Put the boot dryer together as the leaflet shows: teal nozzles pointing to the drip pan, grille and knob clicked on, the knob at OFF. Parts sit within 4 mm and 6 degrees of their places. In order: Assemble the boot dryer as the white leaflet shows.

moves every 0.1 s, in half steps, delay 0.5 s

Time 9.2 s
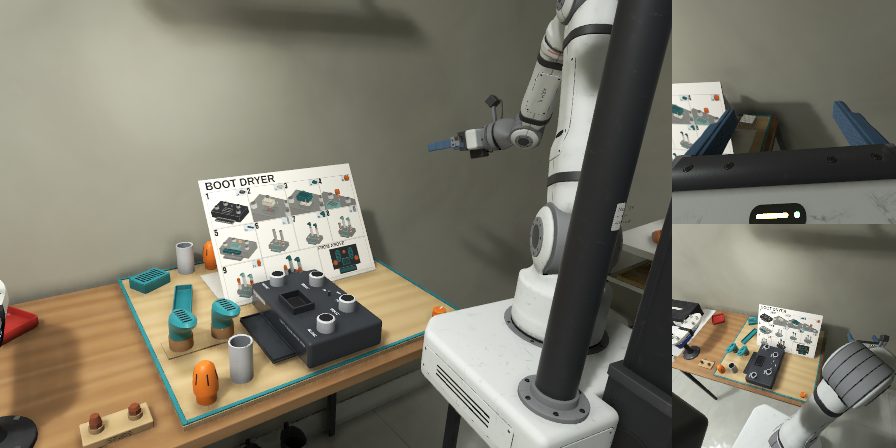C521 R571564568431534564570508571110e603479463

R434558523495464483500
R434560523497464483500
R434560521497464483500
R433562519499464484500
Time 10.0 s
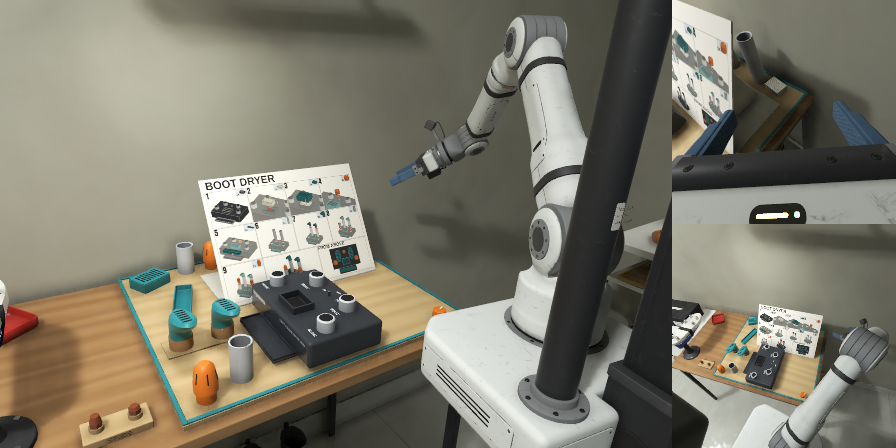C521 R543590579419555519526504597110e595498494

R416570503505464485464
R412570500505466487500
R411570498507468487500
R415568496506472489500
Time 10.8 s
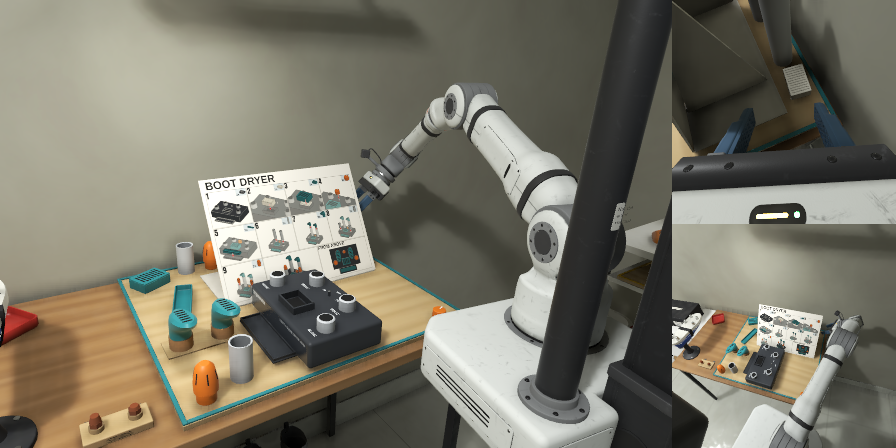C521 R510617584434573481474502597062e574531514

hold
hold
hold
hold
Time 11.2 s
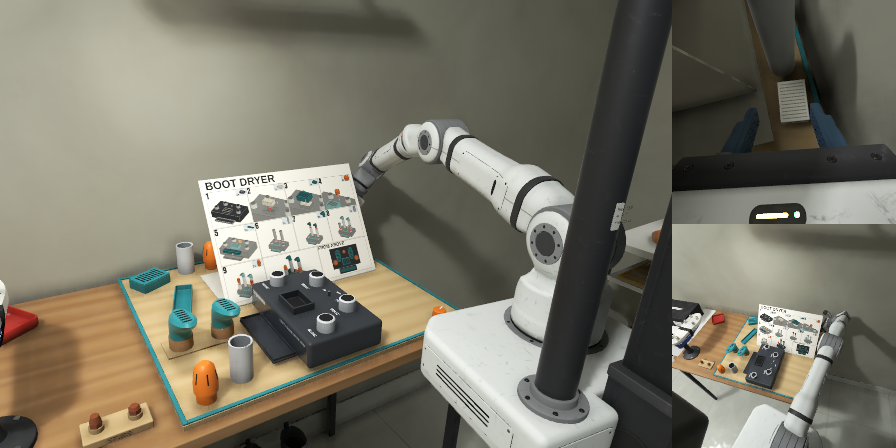C521 R495630584442578474460501592058e562551518

hold
R485508501500498500500
R473518501
R470528498
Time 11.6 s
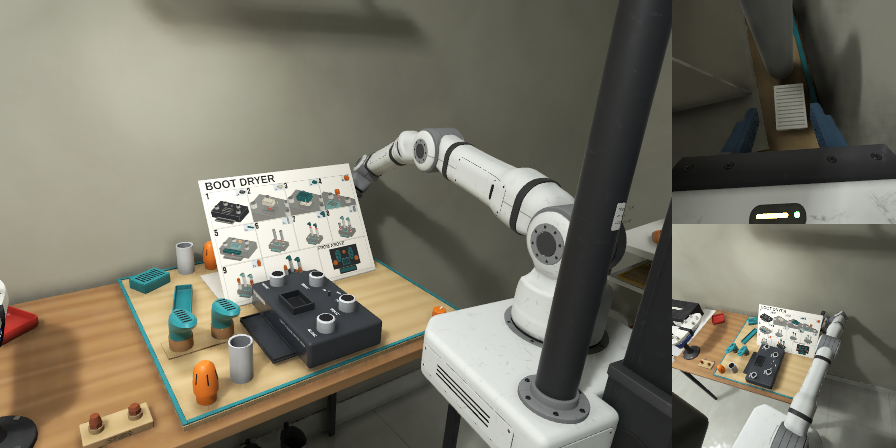C521 R493632584443578474459500591058e560556518

R480528496
R491518494
hold
R500500500502500500500
R502500500502500500475
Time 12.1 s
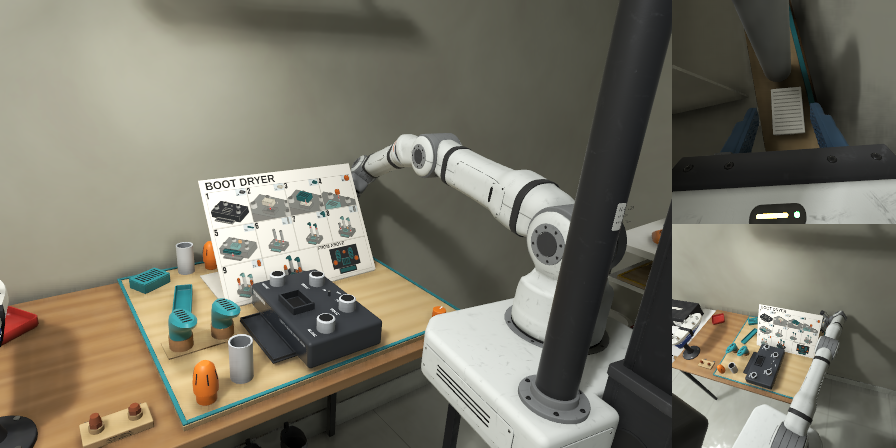C521 R490634584443578474459500591058e558562518

hold
hold
R500498500
hold
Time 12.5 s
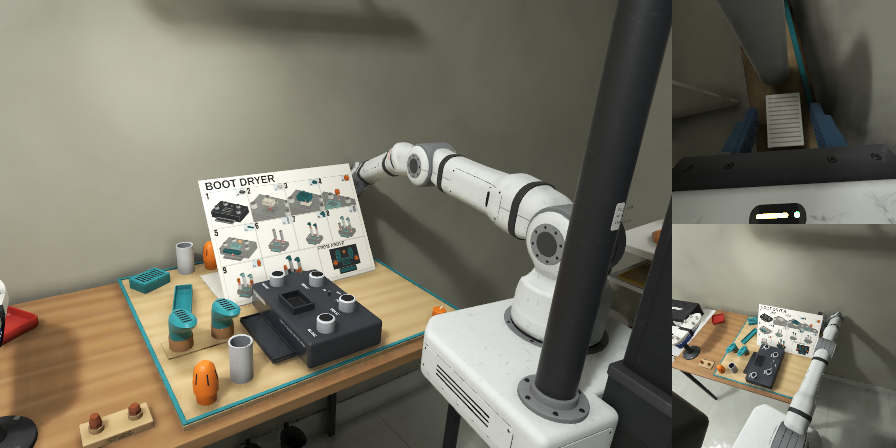C521 R488638583443578474459500591058e557564518

hold
hold
hold
R513478505
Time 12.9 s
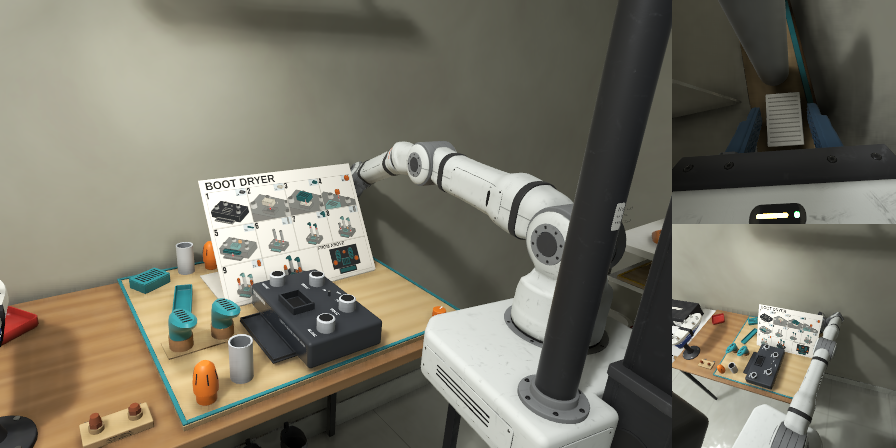C521 R488638583443578475458499591042e557563518

R529452508
R538420512
R538404512
R534392513
R534390511
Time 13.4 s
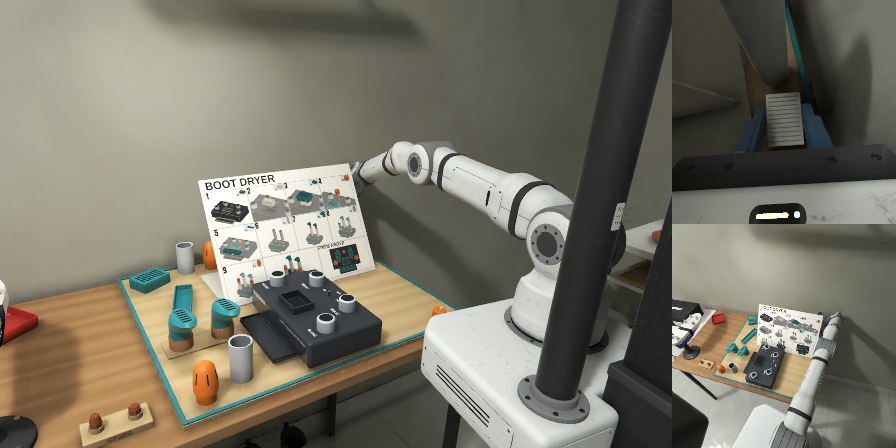C521 R488637584443578474458500591039e557562518

R532390511500502500500
R530390512502508502500
R528388514503518505500
R526388514505528505500
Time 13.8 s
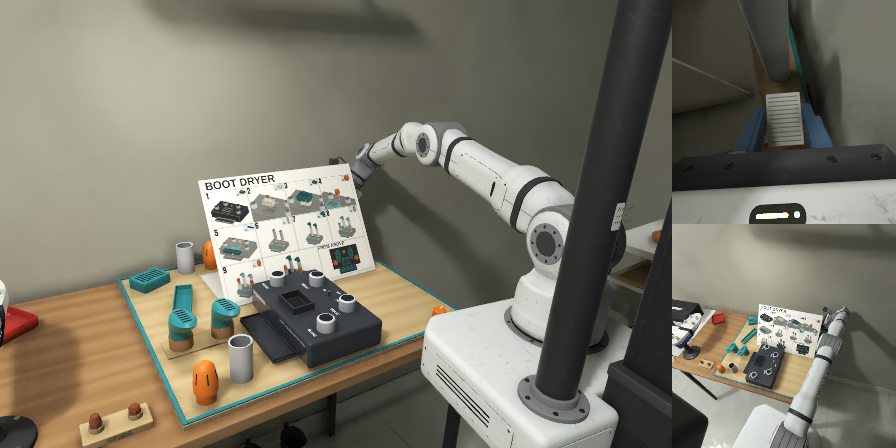C521 R496618586443578475459499591039e562549517

R526388512505534507500
R523390505505536507500
R518394493504538509500
R511398476502538509500
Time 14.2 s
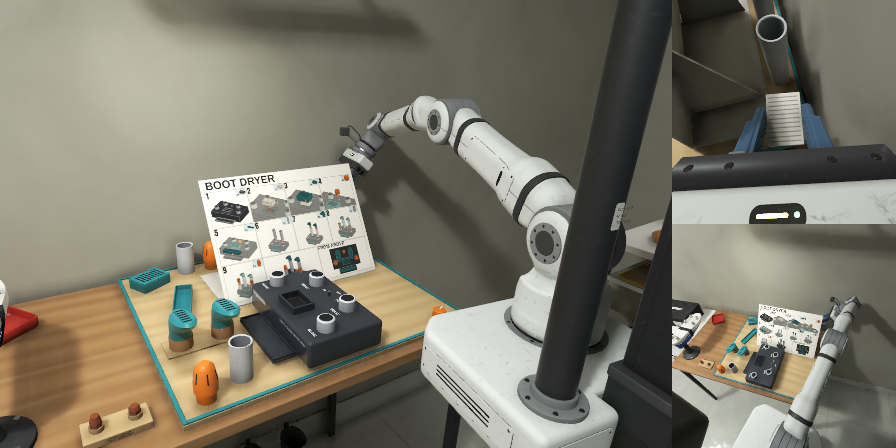C521 R502596589440577479464498593039e567534514

R502414449498538508500
R491434425492536507500
R477466405489536506500
R468492397485536505500
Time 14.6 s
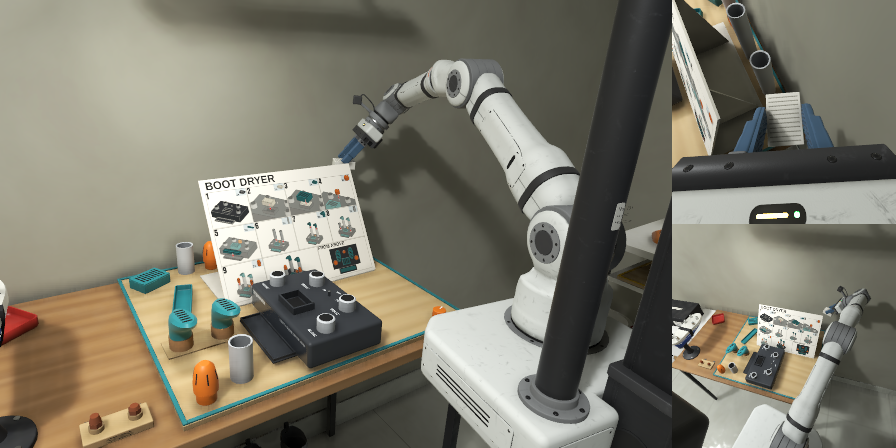C521 R507573589433574498489493599039e573513504

R464514397483534505500
R464526398483534503500
R464534400485534501500
R463536402485534501500
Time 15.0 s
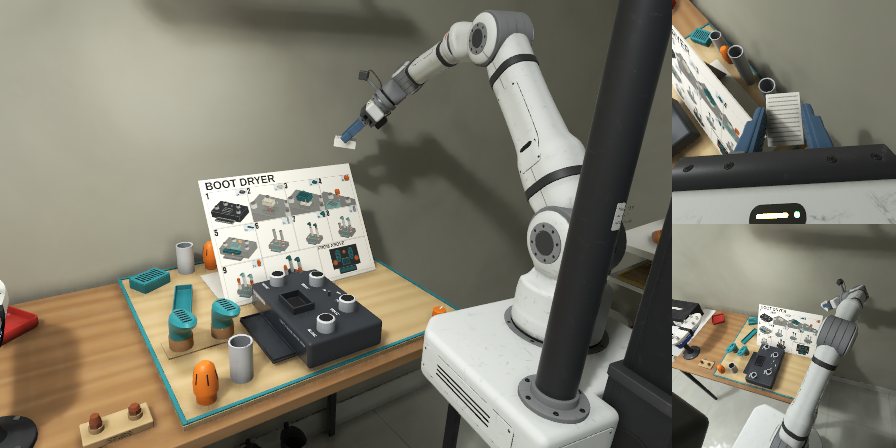C521 R506559576430570514516497599039e577493484

R463538402487534501500
R465540403489532502500
R466540401492530500500
R468542401492530498500
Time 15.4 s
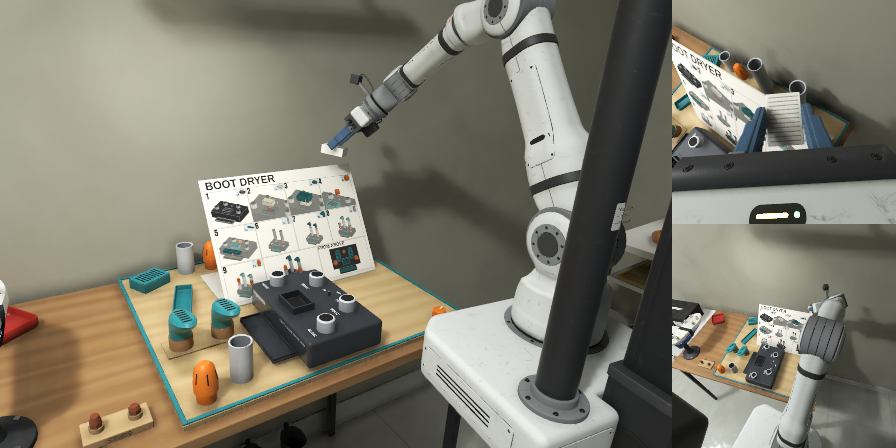C521 R499563558432570522538508592039e576485471

R473546404493528496500
R481552406493526496500
R489558406495524495500
R497562405495524493500
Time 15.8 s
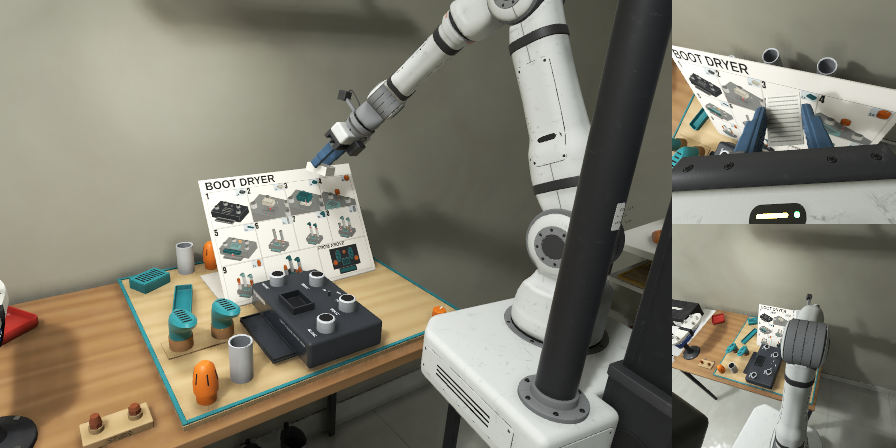C521 R490572535438571533560516578039e574479456

R499564406498522491500
R499564406500518490500
R497562405502514490500
R495560405504510491500
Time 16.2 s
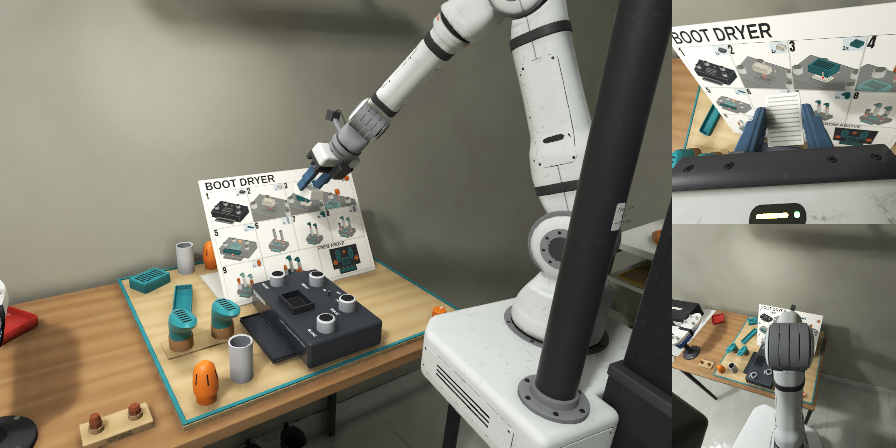C521 R485583516446574541574519564039e570478448

R495560405504506491500
R495560407506504489500
R496556413506500489500
R496554420506498489500
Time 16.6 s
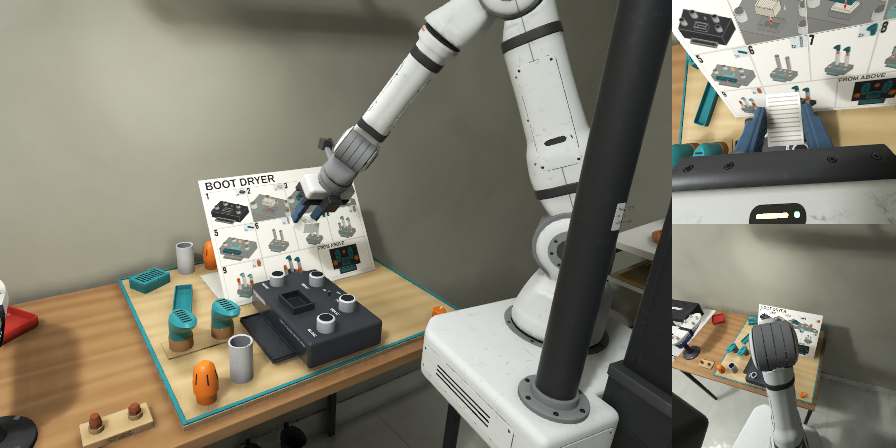C521 R484595496457577547583514553039e563479443

R498548440504496491500
R498540459504496493500
R500524482
hold
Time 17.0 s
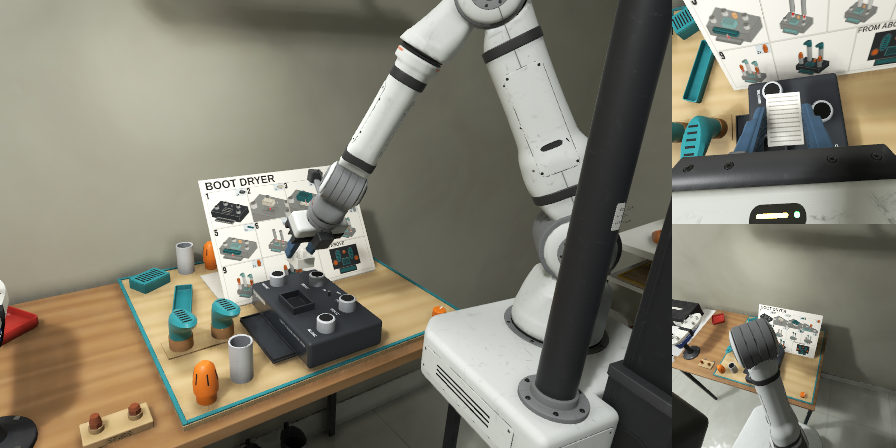C521 R483606479464578551586507551039e554482438

R500500500
hold
hold
R500502498500502502500
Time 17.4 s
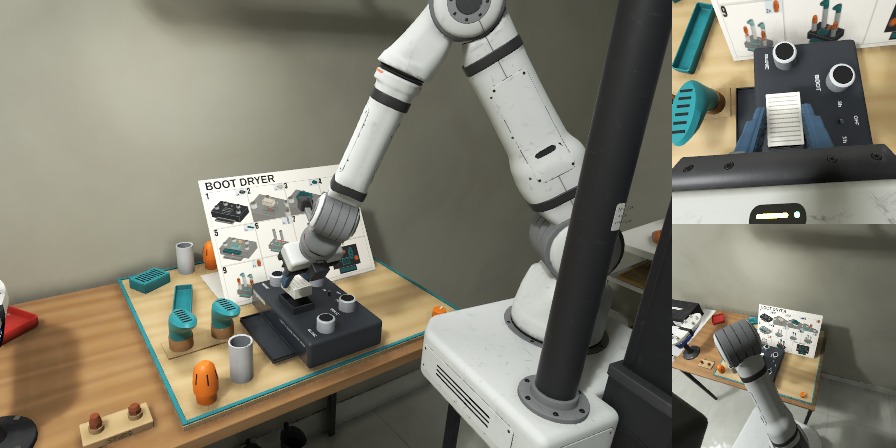C521 R482616468467578553585500553039e544487432

R502506498
R502510498
R500510500
R500510500
R500508500
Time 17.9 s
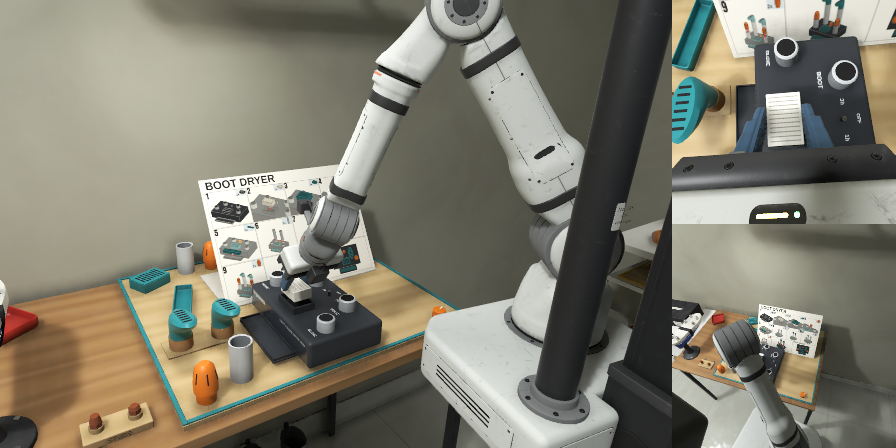C521 R482616468467578553585500553039e543488432

R500508500
R500510500
R500510500
R500510500
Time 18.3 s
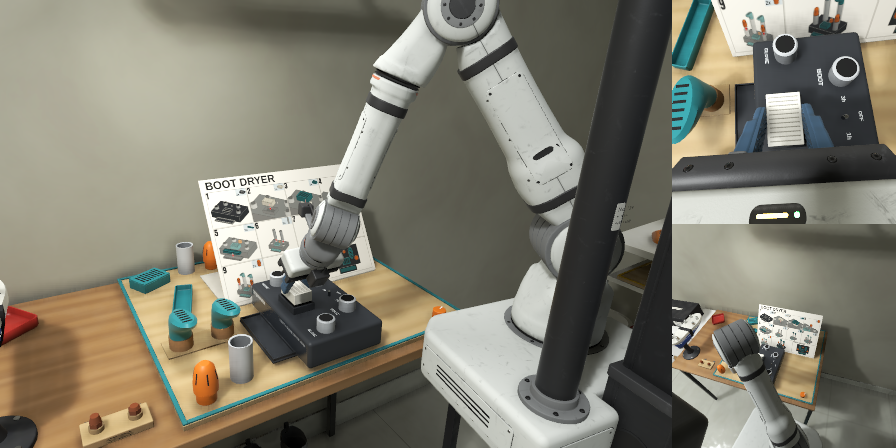C521 R482618467467578553585501552039e541489432

R500508500
R500508500502500502500
R500506500
R500502500500500500500
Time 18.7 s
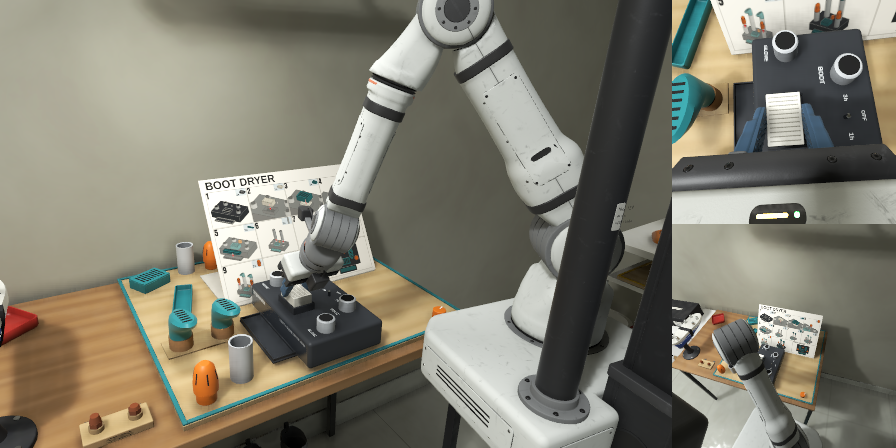C521 R482620467467578553585501552039e539490432

R500502500
hold
R500502500500500500513
R500500498
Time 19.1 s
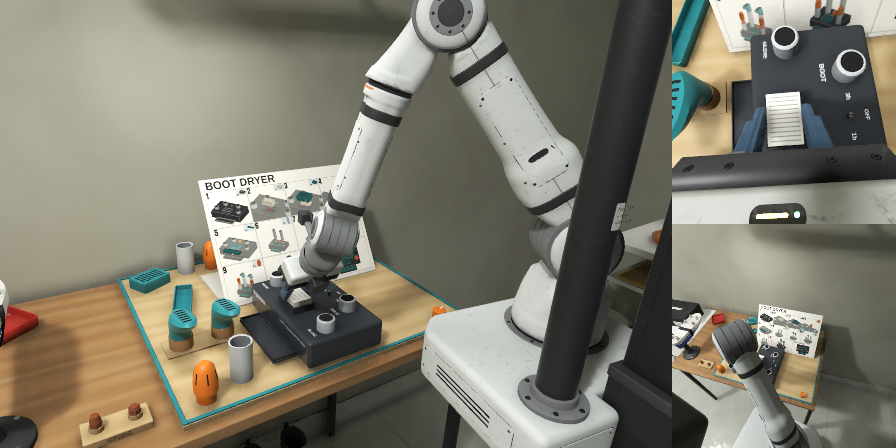C521 R482622467466577554585501552039e538491432

hold
hold
hold
hold
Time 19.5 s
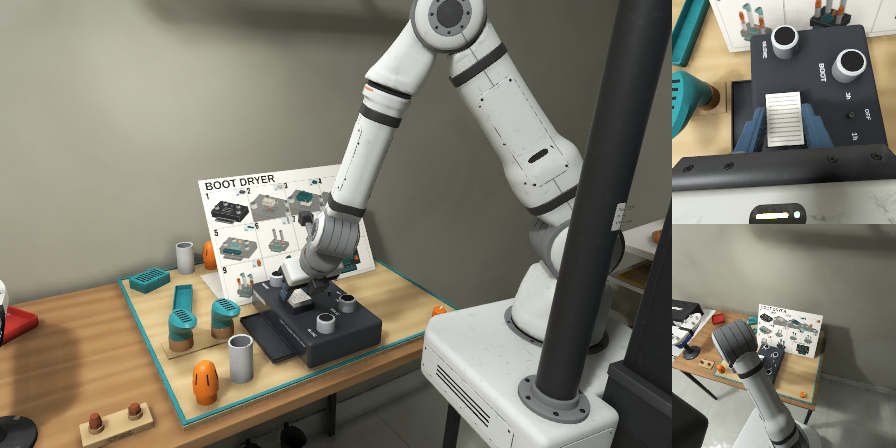C521 R482622467466577554585501552039e538491432

hold
R511482506500502500500
R525464516500504500500
R549452537498510500500
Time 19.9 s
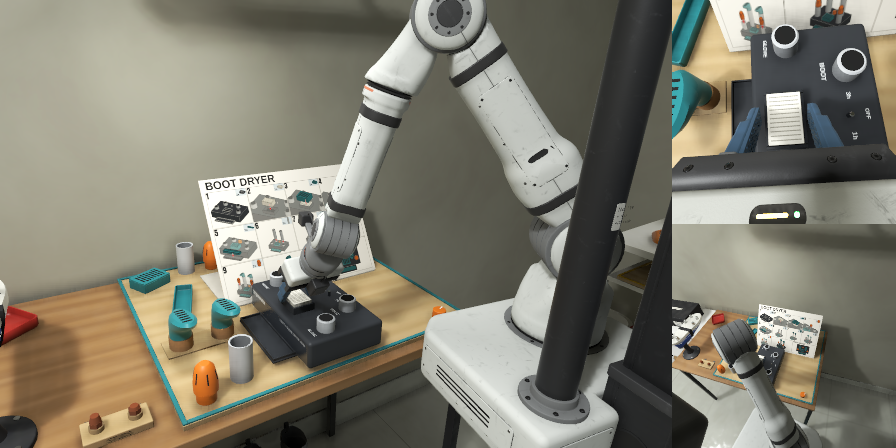C521 R482622467466578553585501552052e538491432

R566452557498516500500
R575454569498522500500
R579456572496526497500
R581458572496530497500
R581458574496532497522
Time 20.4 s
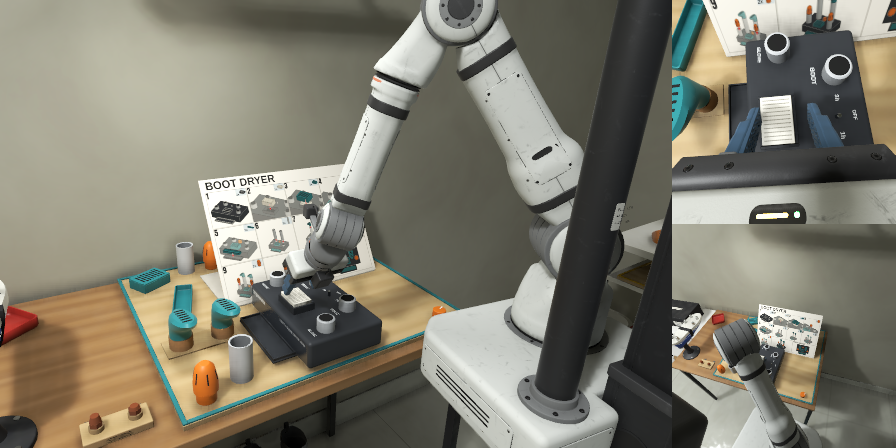C521 R485617469467578554586501551052e542489432

R581460572496532497500
R581460572496532497500
R583462573498532498500
R581462574498530500500
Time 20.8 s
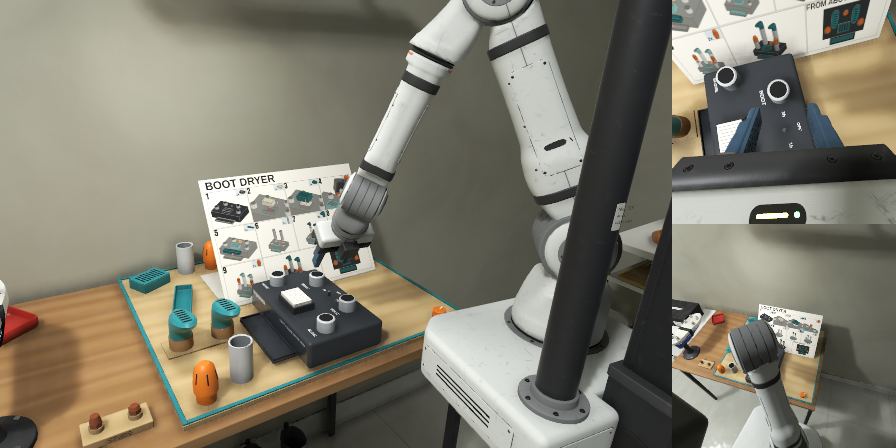C521 R503607485479580557594501534052e560480438

R577464571498526500500
R570464566498520500500
R558470553498516498500
R545478540500510498500
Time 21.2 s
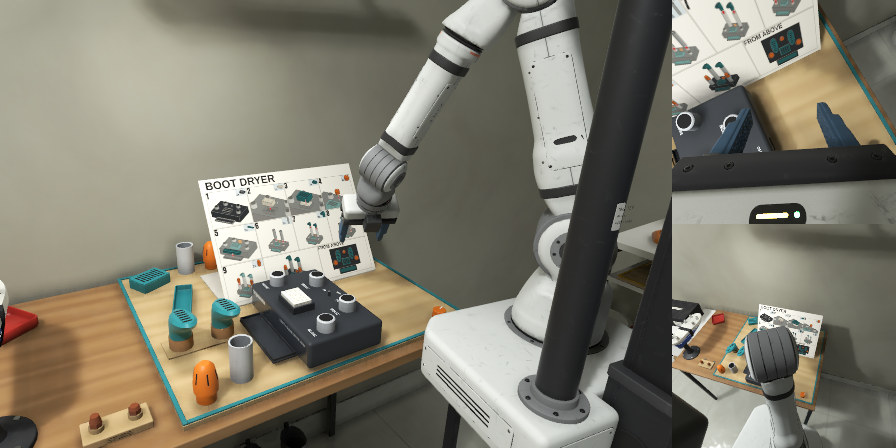C521 R518600497491581557599501515074e569476439

R524488523500506498500
hold
hold
R500500500
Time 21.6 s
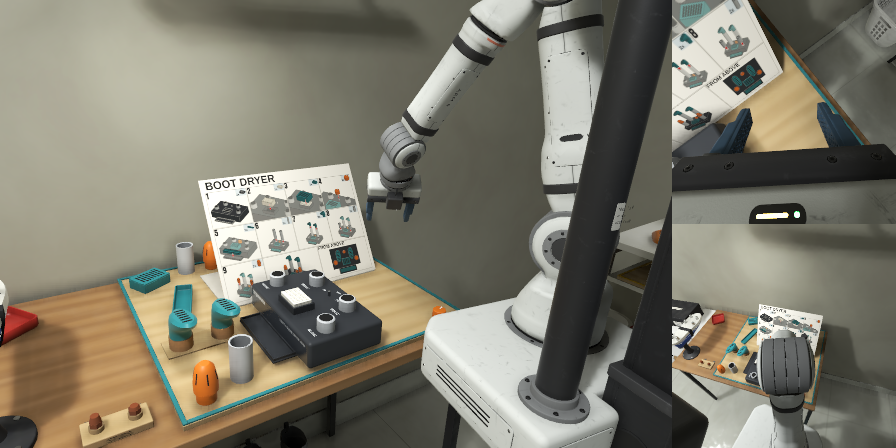C521 R534593511500582557600501498074e580474440

hold
B499500505
B496500514
B493500527
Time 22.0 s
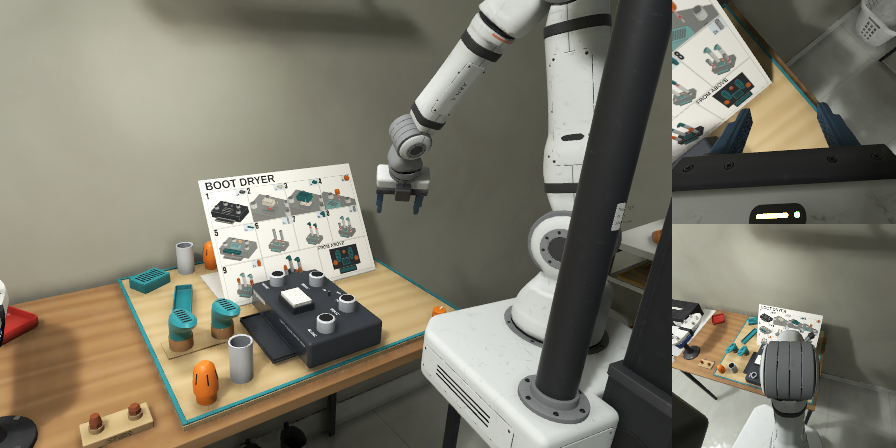C521 R539591515503583556600500494074e583473439

R501498496 B490500540
R498500498 B487500553
B485500566
R498498498 B483500578
B481500590
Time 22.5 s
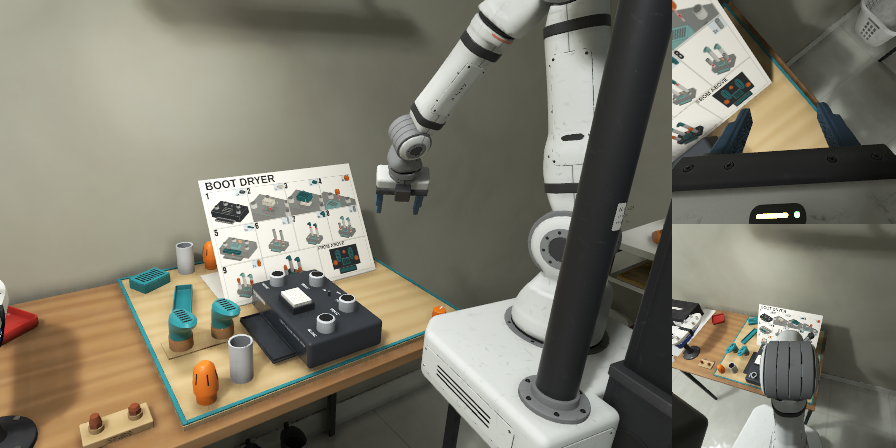C521 R538591514503583556600500495074e583473439

B479500602
R502500498500498502500 B479500611
R498500498 B478501620
B476499625
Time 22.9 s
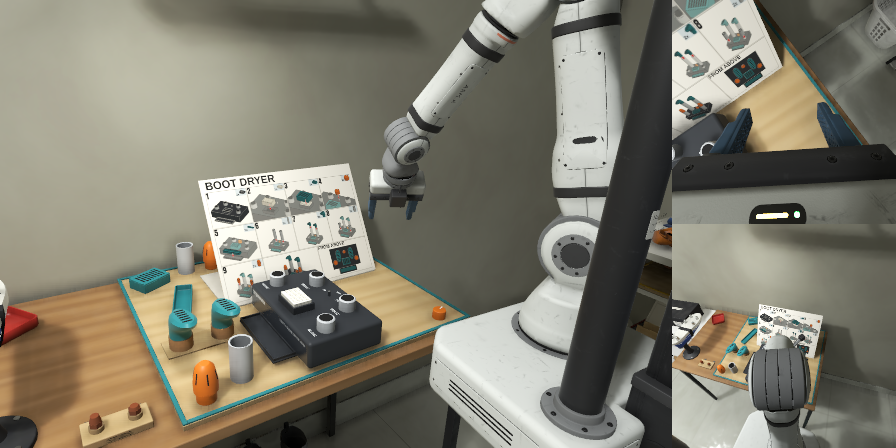C521 R531590501497583556600500506074e583473430

B475499628
B477502628
R492504498500500498500 B476499629
B474496624
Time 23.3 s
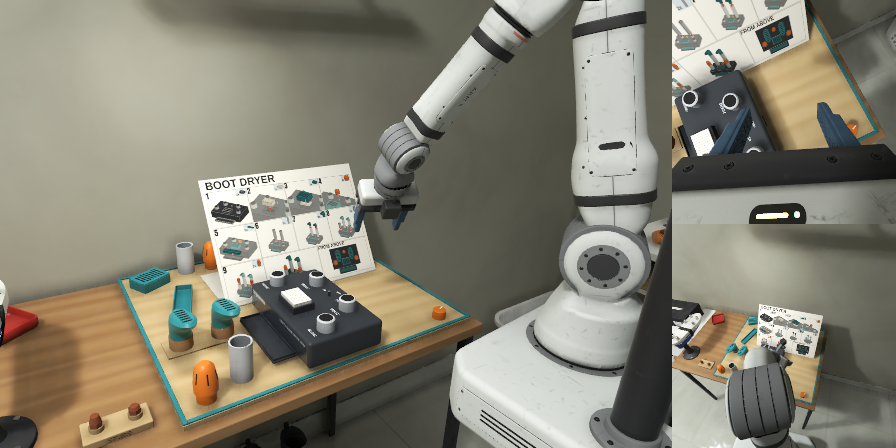C521 R520591478485583554597501525074e585473418

B479501615
B479500609
B477496597
R516492510 B482500584
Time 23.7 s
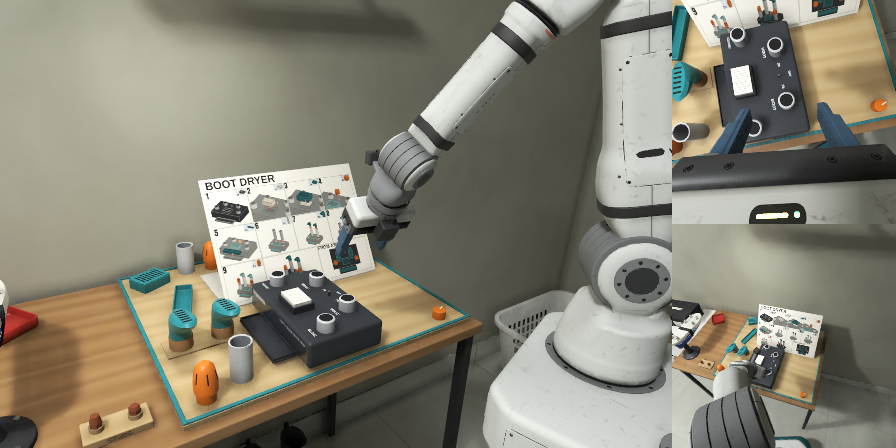C521 R510591447473583549588500548074e590473405

B485502576
R489506496 B487499562
B490498551
B494501538
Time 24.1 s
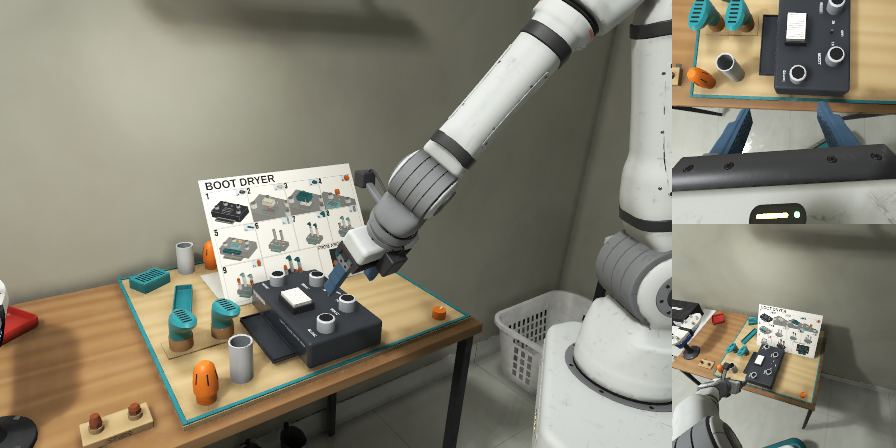C521 R508592418464583543576499565074e593474395

R491506494 B496499526
R501500504 B500499517
B507499513
R494502499500502500500 B515499512
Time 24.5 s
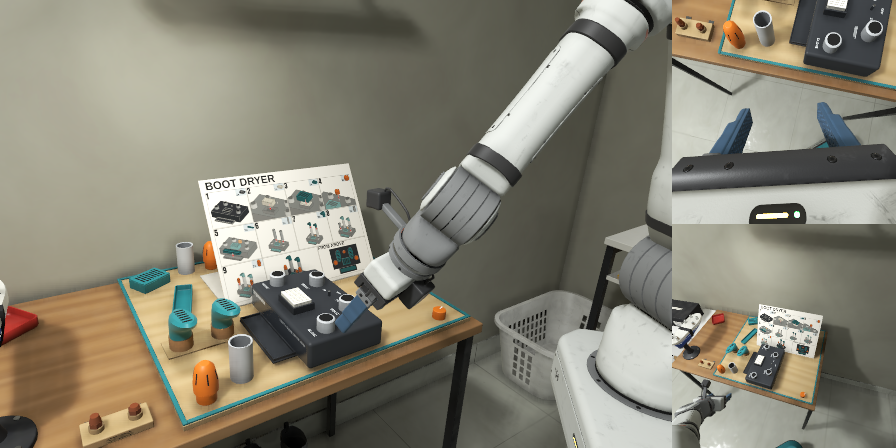C521 R514590397456583535563501577074e600473387

B522499513
R499500504 B528499515
B535499517
B540499520
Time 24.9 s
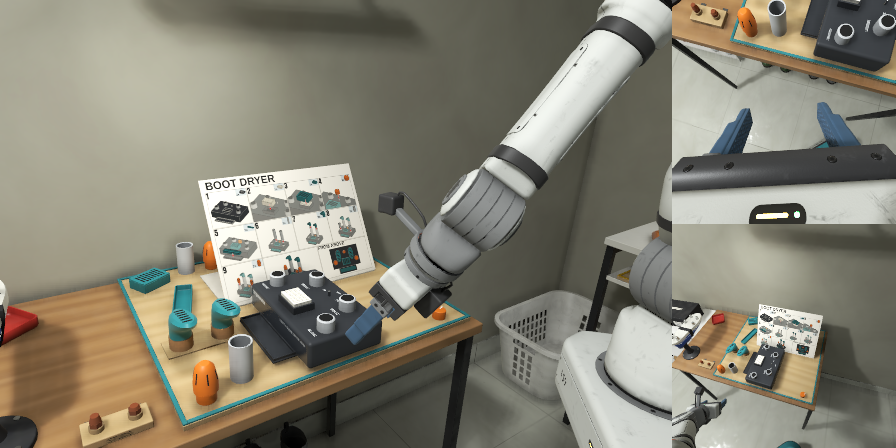C521 R514590391454582533560501580074e600473385

B545499523
B549500526
R500500498 B553501529
B554501530
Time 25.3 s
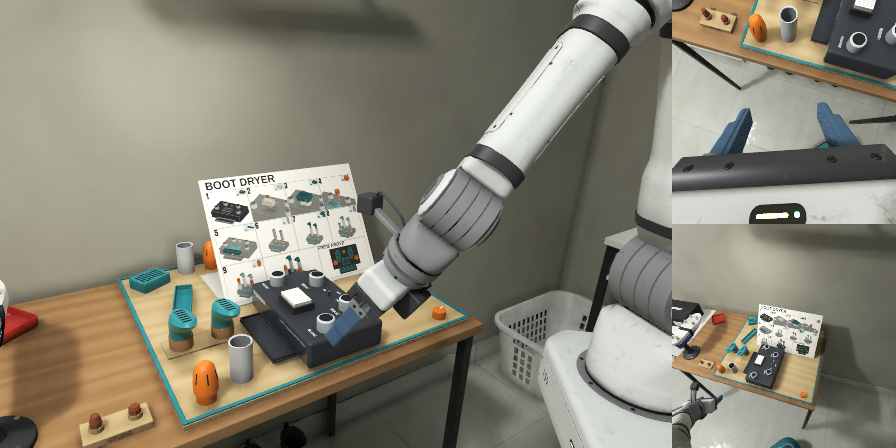C521 R505590389454582533559501581074e592473386

B555502532
B556502532
B555503531
B553503529
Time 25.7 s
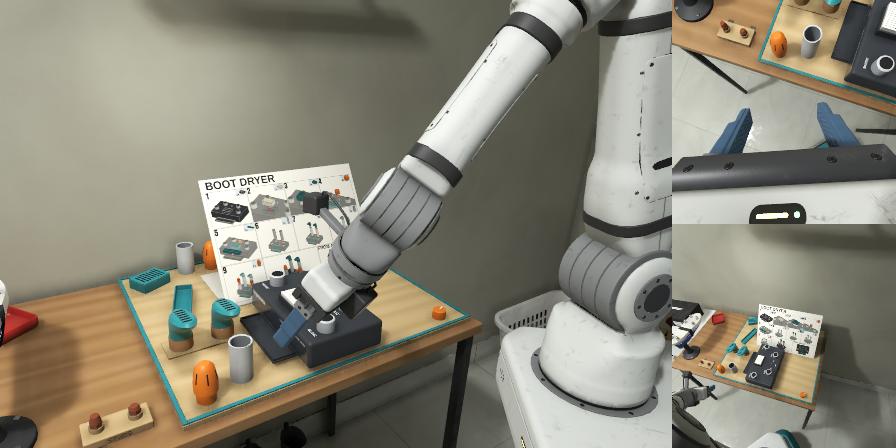C521 R485590387452582531555501583074e569473387

B550504527
B546504522
B541505518
R502500502 B536505512
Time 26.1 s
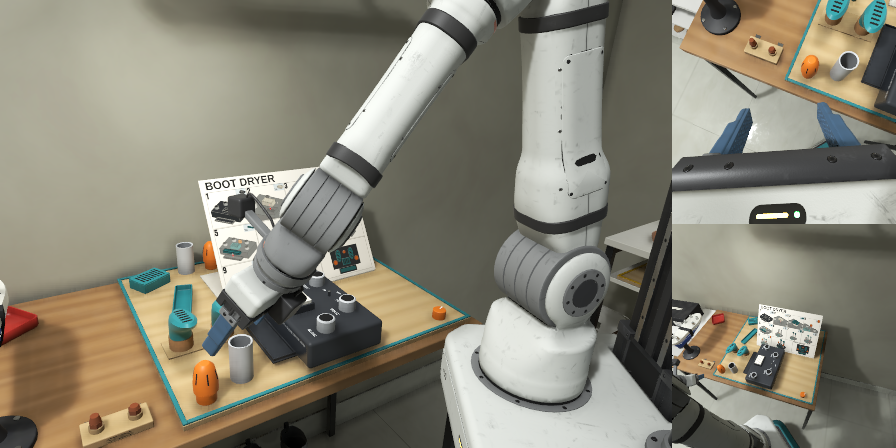C521 R466590382451582528551501586074e553473387

B530505506
B524505499
B517506495
R502498500 B510506492
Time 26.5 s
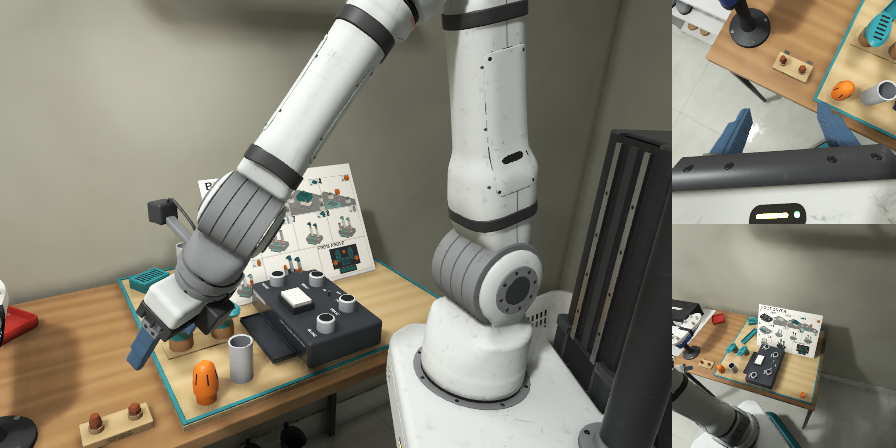C521 R444591374449583524544501590074e529473386

hold
hold
hold
hold
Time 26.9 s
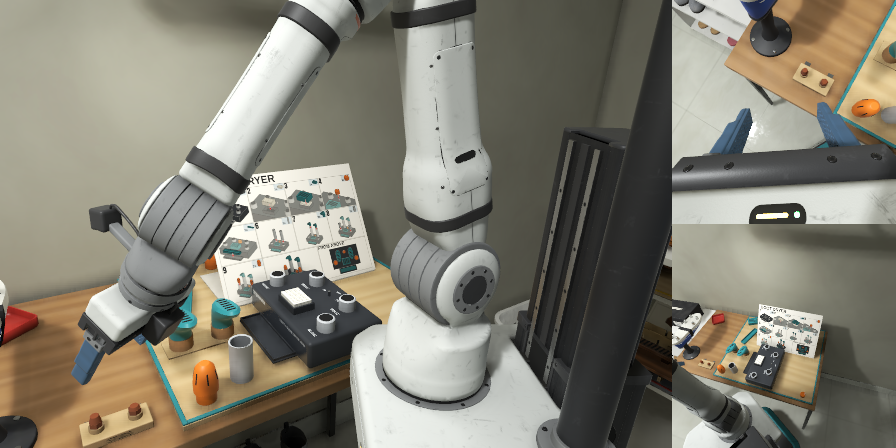C521 R433591369448583522540501592074e518473384

hold
hold
R493494523499504504520 B500500500
R484488548497508505500
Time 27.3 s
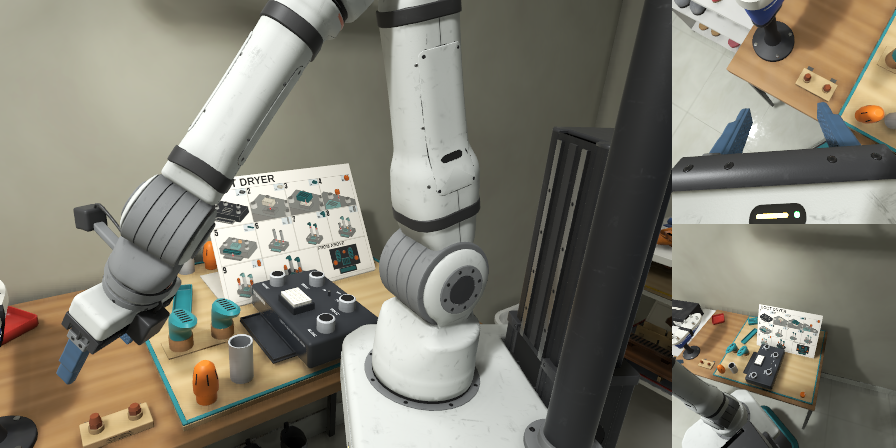C521 R431591370448583522540501591074e517473385

R474480576494512509500
R471476592494514511500
R468476602493516513500
R464482605493516513500
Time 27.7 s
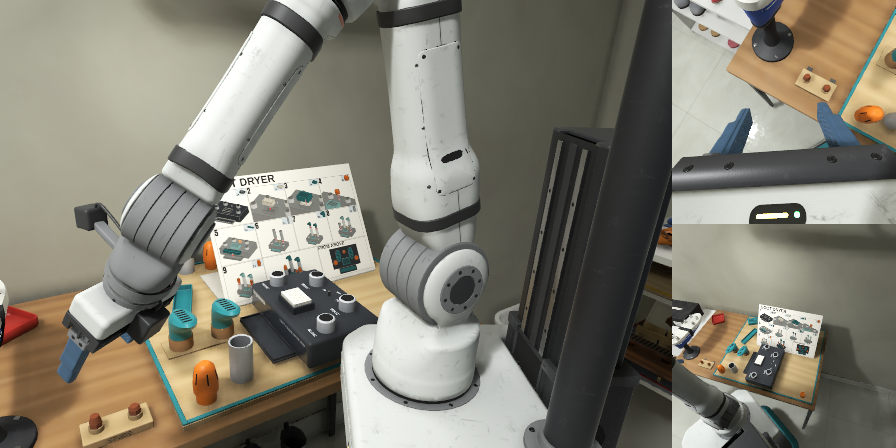C521 R431590370448582522541501591074e517473385

R463490607496512511500
R468498606494510507500
R468510604493508505500
R466522603494508501500
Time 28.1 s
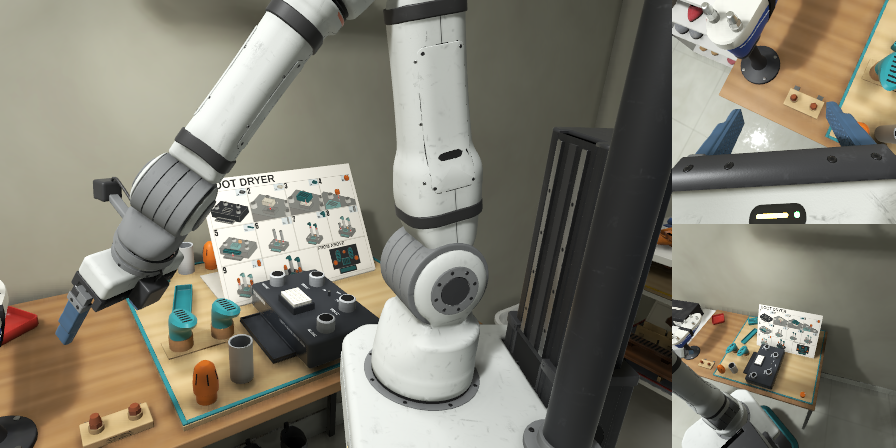C521 R426586386445580524548507587094e519473389

R469534600493506496500
R469540598491502496500
R470542596491500494500
R470544594491498492500
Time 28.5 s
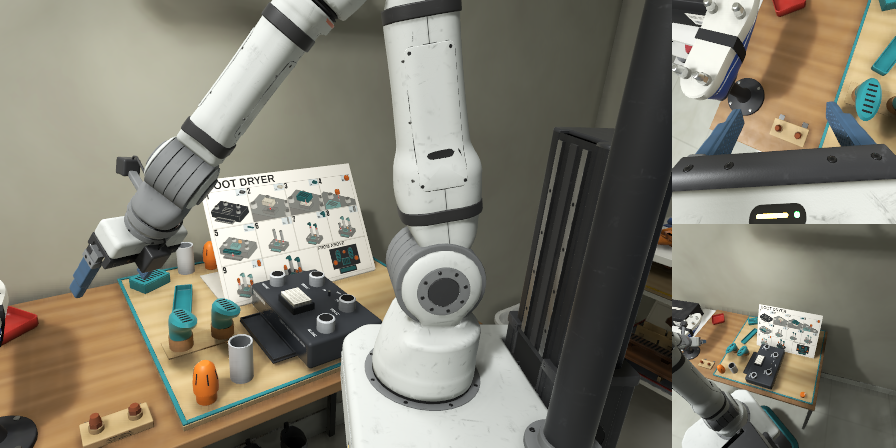C521 R419585411441577525555515582094e517473394

R470544594489498492500
R472544594490496490500
R474544595490494488500
R474544595493494486500
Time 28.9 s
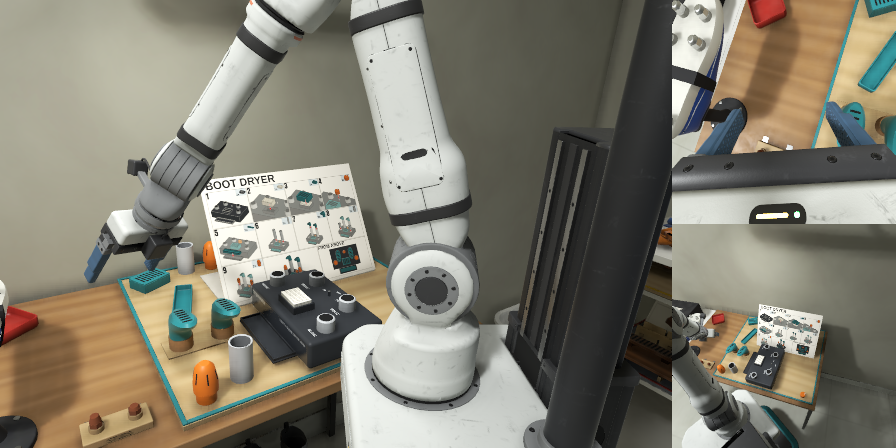C521 R413593431444580521557519580094e504477402

R472544596495492487500
R472544596497492487500
R472544596499492485500
R474544597503494486500
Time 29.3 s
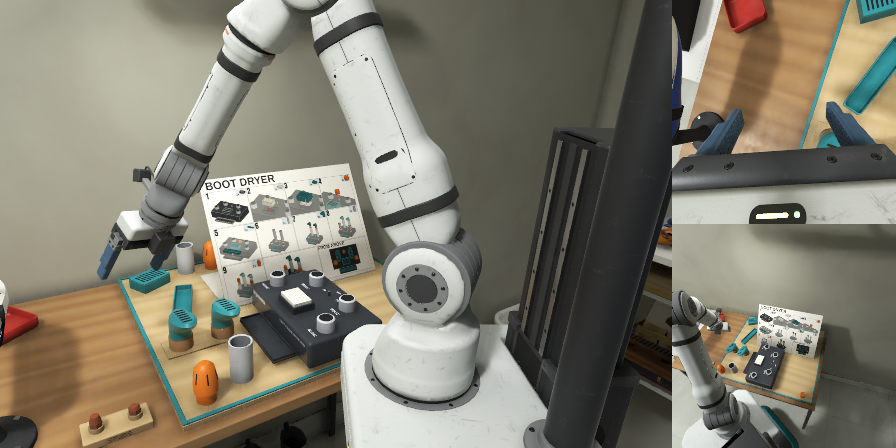C521 R407603451449585513556521580094e492484415

R474544597505494487500
R474542597505494487500
R473542599507496485500
R471542598511498488500
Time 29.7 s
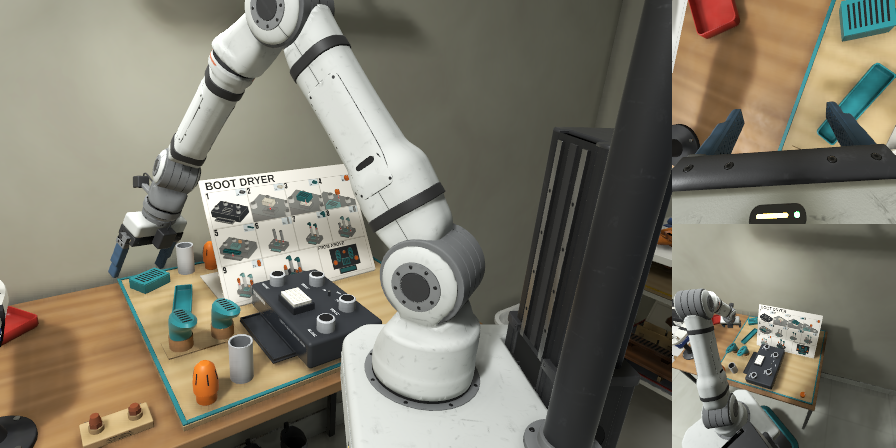C521 R402611468456590508554519582094e484491426

R472542594510500490500
R476542587510500492500
R480540565507500495500
R485536544507500497500
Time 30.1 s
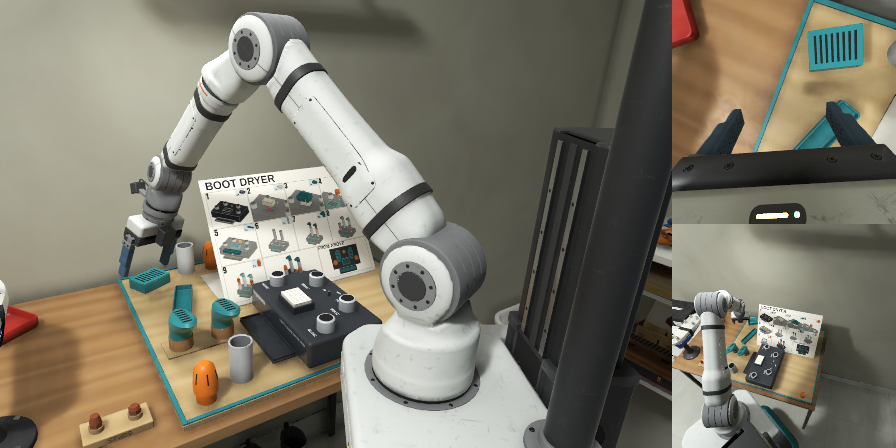C521 R397620488466594508551512585094e475505438

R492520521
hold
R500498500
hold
